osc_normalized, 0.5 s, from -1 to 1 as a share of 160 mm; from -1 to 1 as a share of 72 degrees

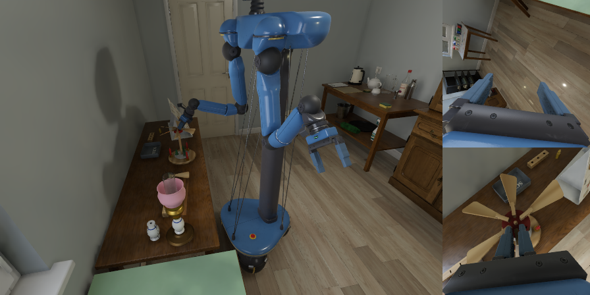R 428 -348 1025, 43 -40 -81, -67 -74 0, 15. L 68 648 1229, -2 68 -73, 17 -72 -67, 94. Base. Camera 601 1096 1668, -27 -82 -50, -94 33 -5

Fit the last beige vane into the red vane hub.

[0.025, 0.387, 0.247, -0.009, -0.012, 0.116, 0.24, 0.000, 0.000, 0.000, 0.000, 0.000, 0.000, -1.00, 0.000, 0.000, 0.000]
